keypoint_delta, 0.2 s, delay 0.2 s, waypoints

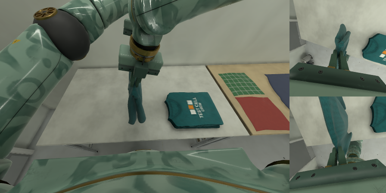R -36 249 236, -25 97 7, 97 24 7, 6. L -47 249 419, -24 96 -15, 97 24 2, 7. Base. Head -3 54. Camera 676, 0 81 58, 100 0 0

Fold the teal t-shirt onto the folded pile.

R501500500503501500495499500 L501500500495499500504501501 B500405500
